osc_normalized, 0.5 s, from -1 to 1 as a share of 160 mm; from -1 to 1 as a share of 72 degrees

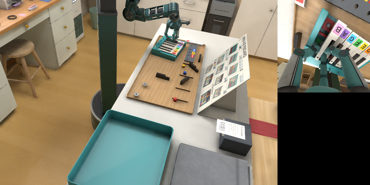R 310 -31 839, 2 3 -100, -59 -80 -3, 9, tips 0 -19 152, 8 5 150, -9 5 149. Base. Camera -197 -1381 1575, 17 74 -65, 98 -17 7

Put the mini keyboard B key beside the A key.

[0.000, 0.000, 0.000, 0.000, 0.000, 0.000, 0.75, 0.000, -0.058, 0.009, 0.030, 0.028, 0.007, -0.031, 0.028, 0.005, 0.000, 0.000, 0.000]
